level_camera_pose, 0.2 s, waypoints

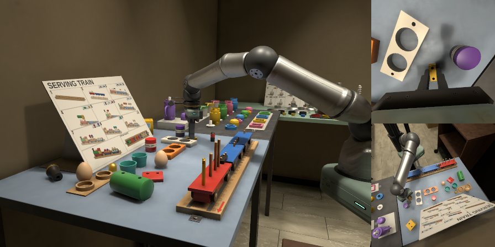R 28 304 1189, 0 100 -1, -11 1 99, 17. Camera 318, 0 20 98, 100 -1 0
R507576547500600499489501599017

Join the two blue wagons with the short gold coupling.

R507570546500600499488501599009
